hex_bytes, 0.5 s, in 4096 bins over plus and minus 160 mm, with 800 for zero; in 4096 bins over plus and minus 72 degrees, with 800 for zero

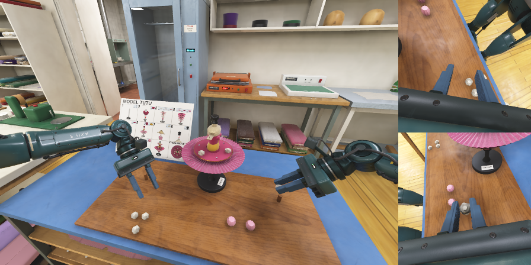R 244 372 338, -72 67 17, 23 1 97, 20. L -162 401 349, 46 76 -47, -72 0 -70, 42. Base. Camera 526, 0 49 87, 100 0 0

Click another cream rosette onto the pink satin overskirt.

C43BC79727177F68D6FFF5C9AED9EF6A67B89A89E5800800800
